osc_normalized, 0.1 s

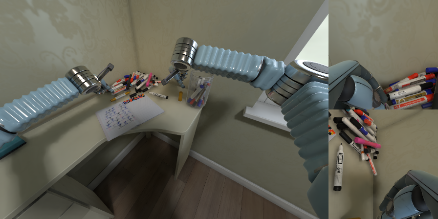R 711 -206 106, -1 -48 -88, 99 10 -7, 13, tips 17 62 127, 16 115 127, 7 69 81, -9 63 72, -20 61 62. L 785 161 75, 32 -45 -83, -81 -58 0, 12, tips 17 -63 127, 16 -113 127, 6 -70 81, -10 -63 72, -21 -61 62. Camera 220 -17 383, 74 -15 -66, -21 -98 0

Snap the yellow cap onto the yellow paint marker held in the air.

[0.000, -0.004, -0.007, 0.000, 0.000, 0.000, 0.78, 0.000, 0.000, 0.000, 0.000, 0.000, 0.000, 0.000, 0.000, 0.000, 0.000, 0.000, 0.000, 0.000, 0.000, 0.000, 0.000, 0.001, 0.000, 0.000, 0.000, 0.000, 0.81, 0.000, 0.000, 0.000, 0.000, 0.000, 0.000, 0.000, 0.000, 0.000, 0.000, 0.000, 0.000, 0.000, 0.000, 0.000]
